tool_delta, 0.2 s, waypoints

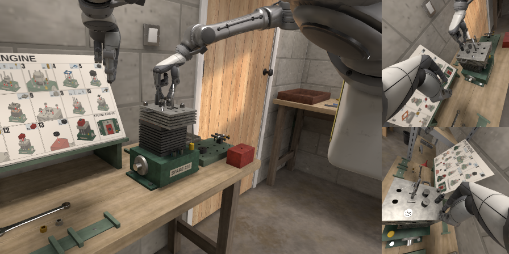R -80 156 872, 0 100 0, -95 0 -32, 1, tips 17 39 134, 17 63 136, 7 49 68, -12 47 60. L -187 70 609, 0 100 0, 20 0 -98, 11, tips 15 -31 134, 16 -71 136, 7 -47 80, -11 -44 71. Base. Camera 422, 2 29 96, 100 -6 0

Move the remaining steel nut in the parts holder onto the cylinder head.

R500500502500500500499t501510497i502489497m500500500r500499500 L500499499500500501501t500500500i500500500m500500500r500500500 B500500500
